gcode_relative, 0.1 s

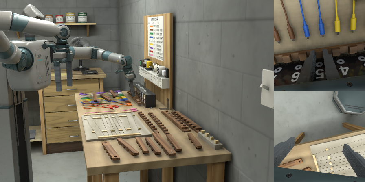R 429 -422 263, 0 0 -100, 0 100 0, 128. L 596 476 38, 16 7 -98, -37 93 0, 20. Base. Camera 1051 -1945 550, -17 97 -19, 99 17 -1

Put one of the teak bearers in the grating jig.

T2 G91 G1 X0.6 Y-14.1 Z16.3 A0.0 B0.0 C0.0 S0.0
